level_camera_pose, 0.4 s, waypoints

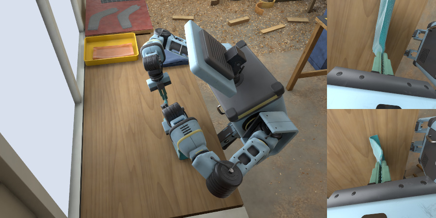R 5 976 940, 29 94 -16, 93 -24 29, 4. L 68 975 717, 14 95 28, 93 -22 29, 4. Base. Camera 1198, 0 75 66, 100 0 0
R501744485529594484593476529004 L517744429514595528593478529004 B500500500

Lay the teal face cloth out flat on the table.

R473772477538592486590467528002 L489772420524592531590467528001
